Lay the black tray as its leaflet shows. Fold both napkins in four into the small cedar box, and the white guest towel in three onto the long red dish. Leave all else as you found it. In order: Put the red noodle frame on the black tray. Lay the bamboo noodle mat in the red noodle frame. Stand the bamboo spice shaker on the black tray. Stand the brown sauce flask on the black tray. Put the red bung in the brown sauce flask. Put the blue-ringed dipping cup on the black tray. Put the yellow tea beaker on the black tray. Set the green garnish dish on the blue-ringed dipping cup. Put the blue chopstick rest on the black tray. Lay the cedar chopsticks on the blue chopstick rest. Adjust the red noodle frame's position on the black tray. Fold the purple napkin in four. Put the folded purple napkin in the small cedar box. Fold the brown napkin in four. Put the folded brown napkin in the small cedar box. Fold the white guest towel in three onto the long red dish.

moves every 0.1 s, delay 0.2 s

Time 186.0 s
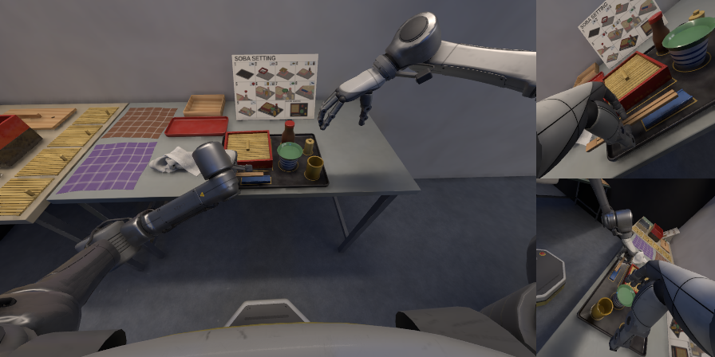C551 R554584368500600500400500495104t509490633i525613635m506613635r489613632e626533302 L468631357500600506505506400002t518462622i519435624m507452569r489454562e400619287 E497550

L524505503
L520509504
L514509504
L509506503
L504502501
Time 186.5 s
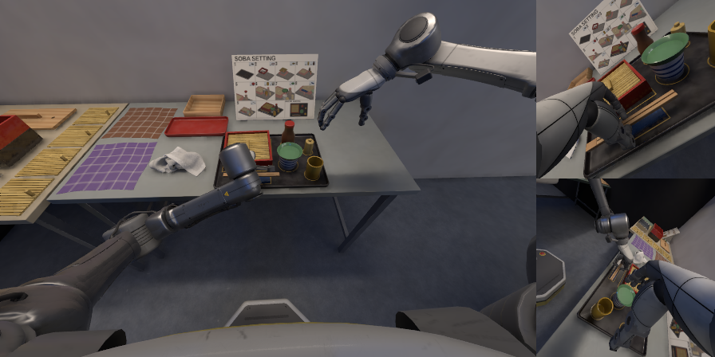C551 R554584368500600500400500495104t509490633i525613635m506613635r489613632e626533302 L482634359500600506504506400002t518462622i519436624m507452569r489454562e411620292 E497550

hold
L499499499
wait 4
L498500499
hold
hold
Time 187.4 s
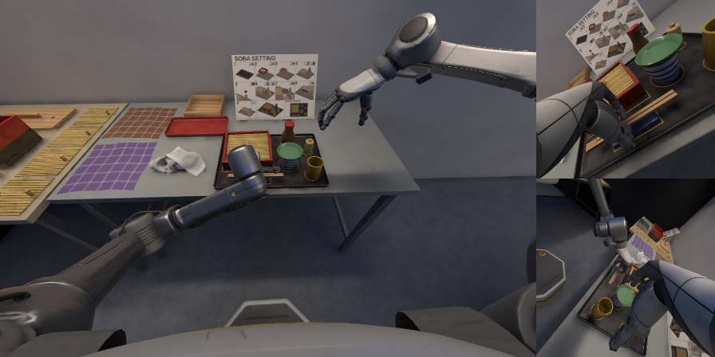C551 R554584368500600500400500495104t509490633i525613635m506613635r489613632e626533302 L485636360500600507504507400002t518462622i519436624m507452569r489454562e413620293 E497550

hold
L500501499
L500503499
L499503499
L499503499500499499500
L499502499
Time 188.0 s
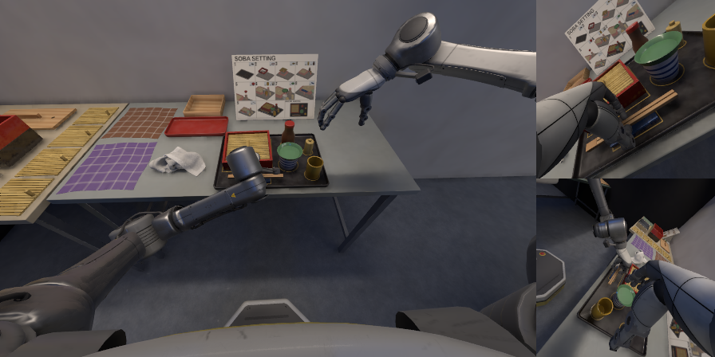C551 R554584368500600500400500495104t509490633i525613635m506613635r489613632e626533302 L485637360500600506504506400002t518462622i519436624m507452569r489454562e413621292 E497550

L499500499500500500500
hold
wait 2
L499500499
L499501499
L499502499
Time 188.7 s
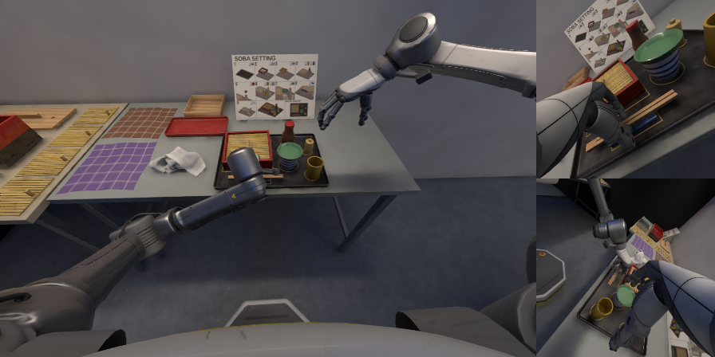C551 R554584368500600500400500495104t509490633i525613635m506613635r489613632e626533302 L485638360500600506504506400002t518462622i519436624m507452569r489454562e413621292 E497550

hold
L499502499
hold
L499499499
hold
hold
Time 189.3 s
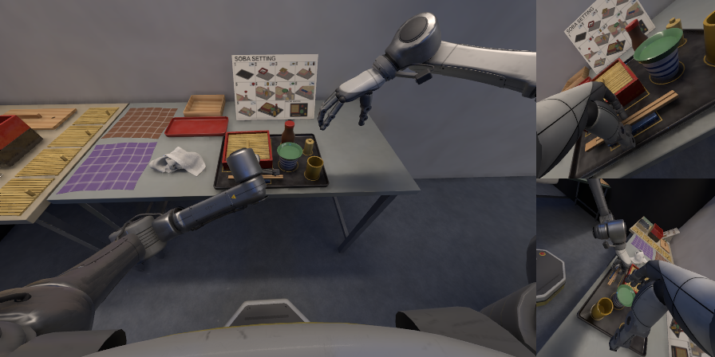C551 R554584368500600500400500495104t509490633i525613635m506613635r489613632e626533302 L485639361501600506504506400002t518462622i519436624m507452569r489454562e413622292 E497550

hold
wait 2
Lt500496499i501504498
Lt500499500i500502499
Lt500501500i500499500
hold
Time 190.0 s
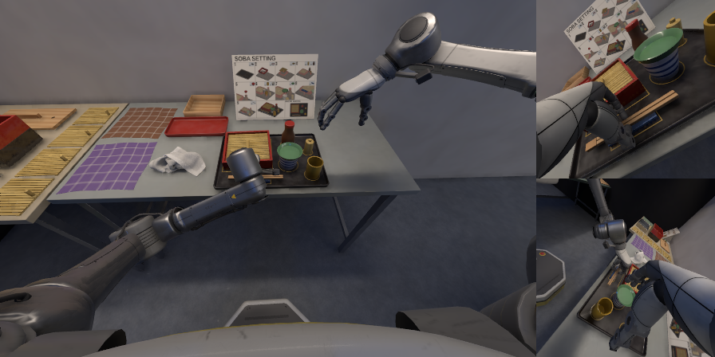C551 R554584368500600500400500495104t509490633i525613635m506613635r489613632e626533302 L484639361500600506504506400003t518462622i519435624m507452569r489454562e413622291 E497550

Lt500501500i500499500
Lt500501500
Lt500503500i500498500
Lt499506500i499496500m500501503r500501502
Lt499507500m500501506r500501505
Lm500500507r500501506
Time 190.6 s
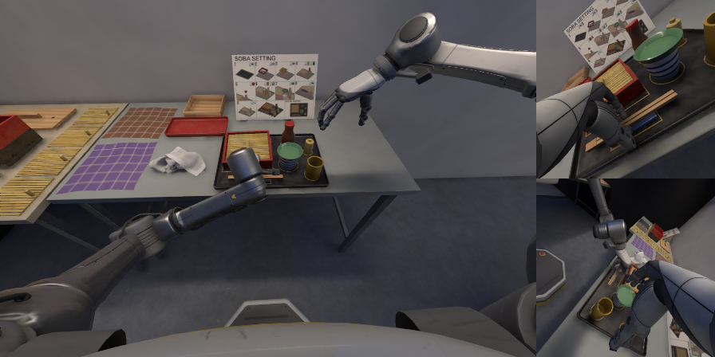C551 R554584368500600500400500495104t509490633i525613635m506613635r489613632e626533302 L484639361500600506504506400006t517464622i519433624m507452569r489454562e413622291 E497550

Lt499504500m500500506r500501506
Lm500500505
Lt500500501m500500502r500501503
Lt500498500m500500502
Lt500497500
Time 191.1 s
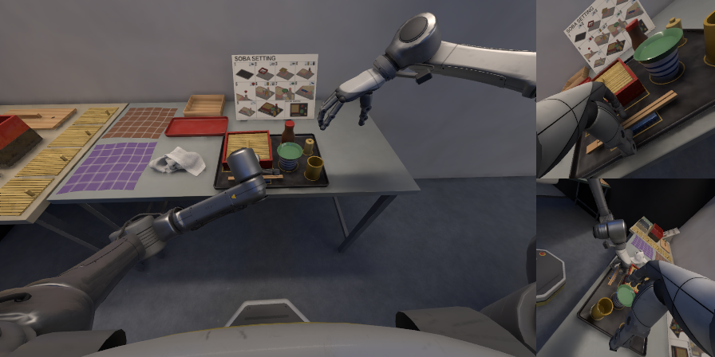C551 R554584368500600500400500495104t509490633i525613635m506613635r489613632e626533302 L484639361500600506504506400014t516472622i518429624m507453578r489456570e413622291 E497550

hold
hold
hold
L500495498
L500490497
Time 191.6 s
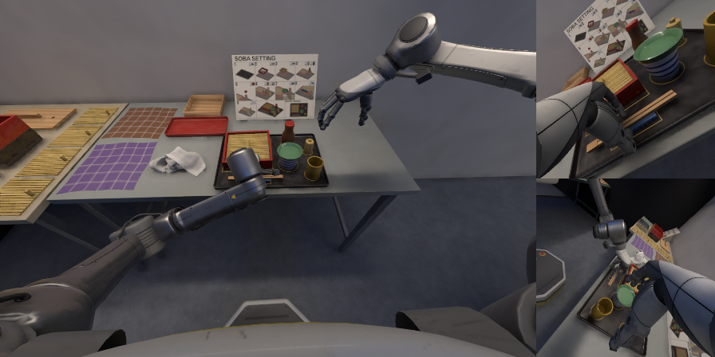C551 R554584368500600500400500495104t509490633i525613635m506613635r489613632e626533302 L484639361500600506504506400012t516469622i518429624m507453580r489457571e413622291 E497550

L500485497
L500481497
L499478496
L497476495
L491477496
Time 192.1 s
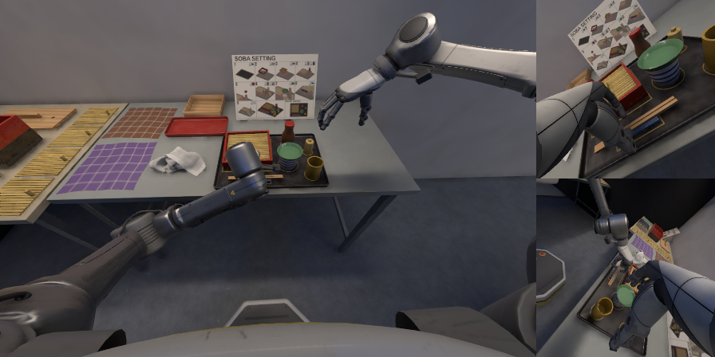C551 R554584368500600500400500495104t509490633i525613635m506613635r489613632e626533302 L485632359501600506505506400011t516469622i518429624m507453580r489457571e414620293 E497550

L486479496
L482481497e488491504
L480482497
L480483497
L481484497
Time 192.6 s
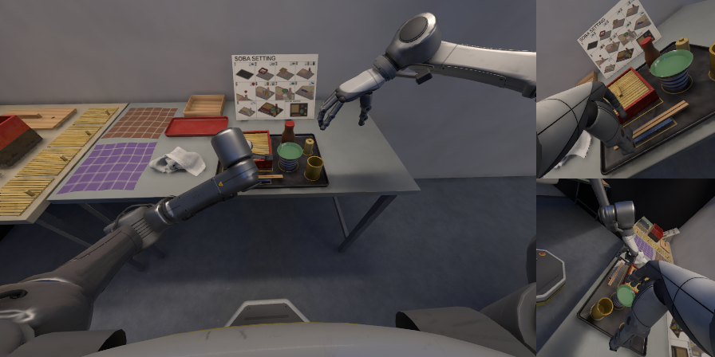C551 R554584368500600500400500495104t509490633i525613635m506613635r489613632e626533302 L478621358501600507504506400011t516469622i518429624m507453580r489457571e411617296 E497550

L482484498
L484486498
L487489498
L490492498
hold
